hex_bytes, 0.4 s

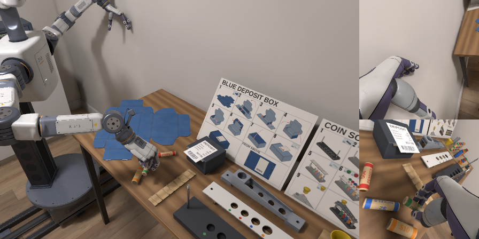R -120 702 685, 0 100 0, 96 0 -28, 13, tips 14 31 124, 23 59 125, 6 59 125, -10 43 56, -22 42 51. L -372 460 1604, 5 99 -12, -100 6 3, 96, tips 15 12 123, 21 -106 124, 4 -106 125, -13 -107 122, -23 -98 105. Base. Camera 1553, 0 58 81, 100 0 0

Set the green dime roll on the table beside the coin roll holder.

68B8AFA4E8117FE7DEFE6800800800800800800800800800800800800800800800800800800800800800000800800800800800800800800800800800800800800800800800800
